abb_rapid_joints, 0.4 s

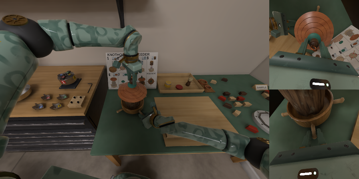R joints 57 30 -89 110 28 -55 -114, 458 23 31, 53 55 -64, 73 -69 1, 20. L joints 117 21 -110 83 -99 96 162, 533 103 240, 1 -1 -100, 72 70 0, 40. Torso joints 332. Base. Camera 149 15 551, 71 13 -70, 18 -98 0
T_ROB_R: MoveAbsJ [57.1,29.8,-88.6,110.2,28.1,-55.2,-113.7], vmax, fine, tool0;
T_ROB_R: g_MoveTo 20.4;
T_ROB_L: MoveAbsJ [117.1,21.1,-109.8,82.8,-99.1,95.8,162.1], vmax, fine, tool0;
T_ROB_L: g_MoveTo 40.1;
Set_torso [331.5];
Set_base [0.0,0.0,0.0];

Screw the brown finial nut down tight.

T_ROB_L: MoveAbsJ [117.3,21.0,-109.9,82.9,-99.0,95.8,159.1], vmax, fine, tool0;
T_ROB_L: g_MoveTo 0.0;
